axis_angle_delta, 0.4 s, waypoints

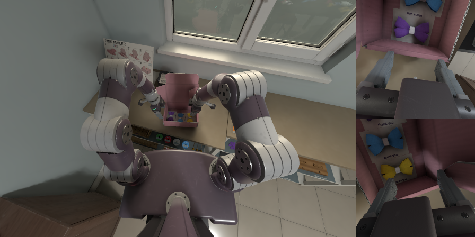R 456 -72 109, 29 12 -95, 96 -7 28, 77. L 431 134 87, -1 -22 -98, -100 3 0, 79. Base. Camera 5 4 761, 49 2 -87, 5 -100 0

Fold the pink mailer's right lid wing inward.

right position: 0.5 0.2 0.0; rotation: 0.46 -0.89 -0.05 0.4; gripper: 7.8
left position: -0.1 -0.2 -1.0; rotation: 0.58 -0.36 -0.73 0.9; gripper: 7.8
base: 0.0 0.0 0.0
